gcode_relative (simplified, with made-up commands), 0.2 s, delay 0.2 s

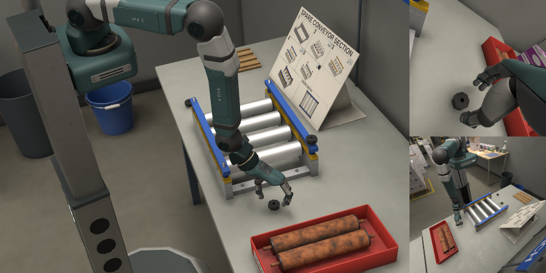R 378 -364 53, 0 0 -100, 64 -77 0, 56, tips 15 11 124, 24 83 125, 6 83 125. Base. Camera -208 -1425 1220, 28 75 -60, 89 -44 -12

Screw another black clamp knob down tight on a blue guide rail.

G91 G1 X1.3 Y1.4 Z-4.5
